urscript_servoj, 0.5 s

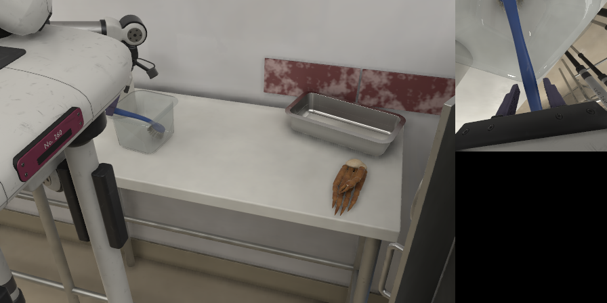R joints -69 117 82 122 63 107 0, 572 94 140, -25 33 -91, -80 -60 0, 48. Torso joints 660. Camera -411 -574 788, 77 26 -58, 30 -95 -2
servoj([-1.2074, 2.0386, 1.4383, 2.1286, 1.1056, 1.8653, 0.0049])
rq_move(144)
set_torso([0.660])

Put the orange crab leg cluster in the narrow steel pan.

servoj([-1.1175, 2.0741, 1.3829, 2.0459, 1.0223, 1.8701, -0.0430])
rq_move(56)
